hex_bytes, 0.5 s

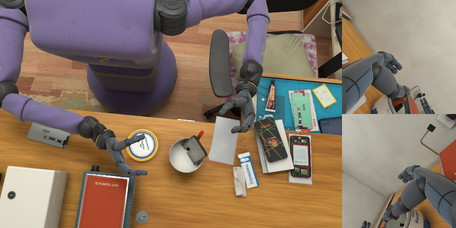R -77 828 86, 98 -20 4, 4 0 -100, 83, tips 17 -11 104, 26 92 107, 7 92 107. L 183 816 186, -83 -16 -54, -55 3 83, 47, tips 17 -8 106, 26 -72 106, 7 -72 106. Camera 1111, 1 97 24, 100 -1 0

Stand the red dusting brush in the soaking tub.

done
